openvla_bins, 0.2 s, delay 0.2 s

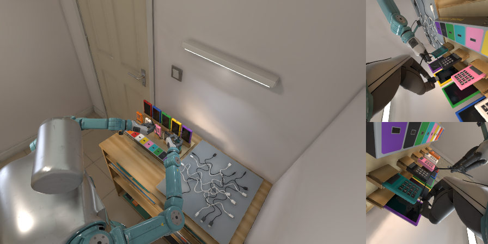R -20 91 1164, 60 -39 69, -77 -52 37, 0, tips 19 36 106, 19 54 108, 7 46 62. L -182 21 1157, 58 -30 76, -77 -51 39, 3, tips 16 -33 124, 16 -58 125, 7 -45 63. Base. Camera 1843, 9 -70 -71

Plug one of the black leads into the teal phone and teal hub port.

128 132 132 129 127 130 1 128 128 128 128 127 127 128 128 128 128 128 128 128 128 128 0 128 128 128 128 128 128 128 128 128 128 128 128
